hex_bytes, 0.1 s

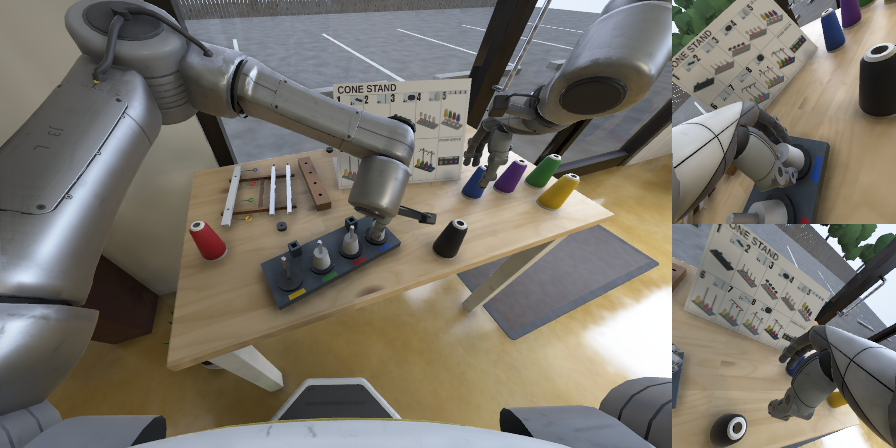R 293 272 394, 1 100 0, 16 0 99, 60, tips 12 12 134, 26 89 136, 7 89 135, -11 43 71. L 104 418 363, 0 100 1, -25 1 -97, 37, tips 14 -24 134, 26 -76 135, 7 -77 135, -11 -45 63. Base. Camera 475, 0 74 67, 100 0 0

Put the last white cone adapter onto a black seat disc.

8008008008008008006A5800800800800800800800800800800800800800800800800800800A3180080080080080080080080080080080581F800800800
